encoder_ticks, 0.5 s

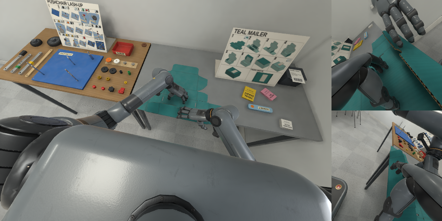R joints -14 32 -29 131 46 -72 -37, 334 -89 841, -4 4 -100, 26 96 3, 96, tips 17 -37 106, 32 130 106, 6 131 107, -21 133 101. L joints 19 20 -35 96 56 -74 -52, 479 20 818, 2 -1 -100, 1 100 -1, 83, tips 17 3 123, 28 -97 125, 6 -97 124, -17 -98 121. Torso joints 723. Base. Head 12 66. Camera 102 14 1456, 41 9 -91, 21 -98 0
1890,2410,1719,3536,2569,1231,1624,96,17,-37,106,32,130,106,6,131,107,-21,133,101,2259,2276,1654,3142,2683,1208,1458,83,17,3,123,28,-97,125,6,-97,124,-17,-98,121,723,0,0,2048,2185,2795

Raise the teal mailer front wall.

2004,2374,1702,3436,2573,1138,1710,96,17,-37,106,32,129,107,6,131,107,-21,133,103,2272,2265,1642,3092,2683,1217,1447,89,17,1,124,28,-98,125,6,-111,125,-18,-98,121,722,0,0,2047,2185,2795
